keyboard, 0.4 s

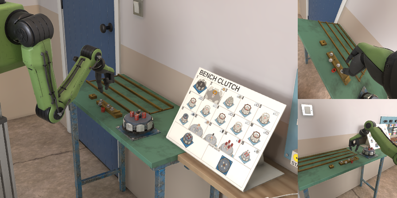R -198 723 1795, 1 100 1, 47 -1 88, 12, tips 15 28 124, 15 66 126, 7 43 74, -10 40 66. Base. Camera 844, 0 40 92, 100 -1 0

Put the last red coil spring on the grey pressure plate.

> d1 s1 e1 x1 B -2 0 2.1
